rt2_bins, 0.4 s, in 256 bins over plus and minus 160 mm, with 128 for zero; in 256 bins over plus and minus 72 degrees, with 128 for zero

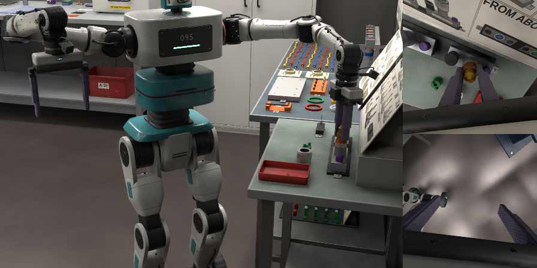R 342 -487 246, 0 0 -100, 0 -100 0, 128. L 608 321 110, 0 0 -100, 98 -19 0, 29. Base. Camera 1883 -815 771, -83 42 -37, 45 89 -1

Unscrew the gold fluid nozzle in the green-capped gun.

0 128 128 128 128 128 128 0 128 128 128 128 129 211 255 128 128 128
